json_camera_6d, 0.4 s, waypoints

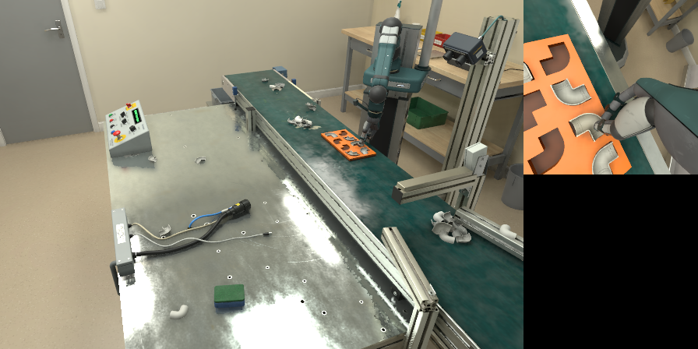R 470 -149 1826, -40 90 17, 59 11 80, 0, tips 23 35 125, 22 48 119, 5 40 64. Base. Camera 1774, 0 -85 -53
{"arm": {"position": [0.470, -0.149, 1.826], "rotation": [-0.698, -0.418, 0.581, 0.595, 0.113, 0.796], "gripper": 0.000, "thumb": [0.023, 0.035, 0.125], "index": [0.022, 0.048, 0.119], "middle": [0.005, 0.040, 0.064]}, "base": [0.000, 0.000, 0.000]}

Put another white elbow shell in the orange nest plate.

{"arm": {"position": [0.470, -0.145, 1.829], "rotation": [-0.698, -0.419, 0.581, 0.594, 0.115, 0.796], "gripper": 0.000, "thumb": [0.022, 0.037, 0.125], "index": [0.022, 0.048, 0.119], "middle": [0.005, 0.040, 0.064]}, "base": [0.000, 0.000, 0.000]}
